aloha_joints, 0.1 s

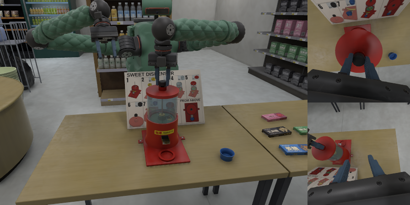R joints 131 77 -106 124 -94 81 46, 664 -430 392, 57 1 -82, 2 -100 0, 50. L joints 103 4 -89 76 -78 94 -138, 791 -229 291, 0 0 -100, 51 86 0, 31. Torso joints 544. Camera 1517 -506 556, -86 28 -42, 31 95 -1
[1.805, 0.066, -1.562, 1.325, -1.356, 1.644, -2.407, 0.28, 2.289, 1.349, -1.844, 2.172, -1.647, 1.411, 0.804, 0.46, 0.544]

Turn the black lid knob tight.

[1.827, 0.063, -1.592, 1.324, -1.333, 1.628, -1.941, 0.37, 2.289, 1.349, -1.844, 2.171, -1.647, 1.411, 0.803, 0.46, 0.544]
